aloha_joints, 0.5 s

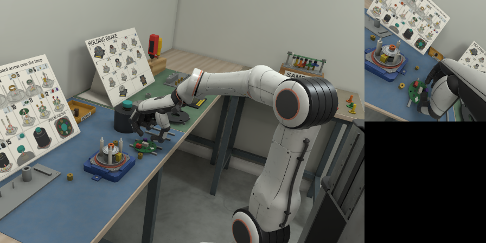R joints 64 -7 119 27 46 -74, 380 -397 891, 7 -3 -100, 90 -43 7, 15, tips 24 41 154, 24 92 157, 9 62 105, -14 57 94, -31 55 85. Torso joints 315. Base. Camera 355 604 1489, -8 -89 -45, -99 2 14
[1.108, -0.121, 2.080, 0.469, 0.808, -1.295, 0.11, 0.024, 0.041, 0.154, 0.024, 0.092, 0.157, 0.009, 0.062, 0.105, -0.014, 0.057, 0.094, -0.031, 0.055, 0.085, 0.315, 0.000, 0.000, 0.000]

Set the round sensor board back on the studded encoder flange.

[1.099, -0.091, 2.121, 0.546, 0.734, -1.339, 0.11, 0.024, 0.042, 0.154, 0.024, 0.092, 0.157, 0.008, 0.062, 0.105, -0.014, 0.057, 0.094, -0.030, 0.055, 0.085, 0.315, 0.000, 0.000, 0.000]
